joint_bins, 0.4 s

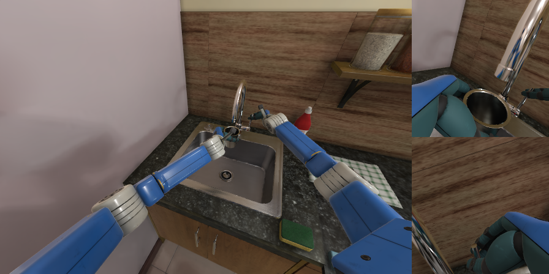R joints 47 43 -30 53 31 -27 97, 846 -378 959, 70 49 -53, 57 -82 0, 7, tips 15 33 125, 21 55 126, 4 54 126. L joints 59 2 -52 61 1 -40 123, 710 -226 953, 32 -81 -50, -93 -37 0, 53, tips 15 -12 124, 21 -80 125, 5 -81 125. Torso joints 618. Base. Head -9 38. Camera 140 -16 1420, 77 -12 -62, -15 -99 0

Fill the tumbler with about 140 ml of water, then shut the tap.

128 128 128 128 128 128 128 0 130 146 121 127 119 123 129 124 125 128 128 128 128 128 128 128 101 128 128 128 128 128 128 128 128 128 128 128 128 128 128 128
